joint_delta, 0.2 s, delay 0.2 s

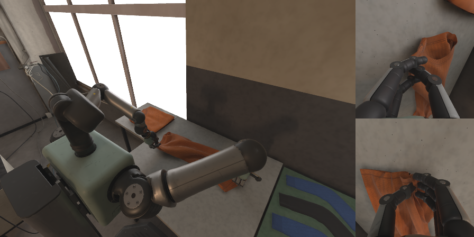R joints -62 139 23 87 -38 20 -42, 585 -425 43, 9 1 -100, -99 6 -9, 0, tips 0 -6 143, 23 6 145, 0 12 147, -23 7 145. L joints 104 35 -119 125 -64 -28 -7, 507 152 81, 43 -1 -90, 90 -6 43, 0, tips 0 -7 141, 23 15 138, 0 -19 152, -23 13 138. Torso joints 711. Base. Camera -70 -500 924, 64 50 -59, 59 -81 -4

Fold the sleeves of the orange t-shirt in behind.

R549479485514492502482499t500505498i500500500m500494498r500498500 L525500524459491554468500t500481483i500500500m500536484r500500500
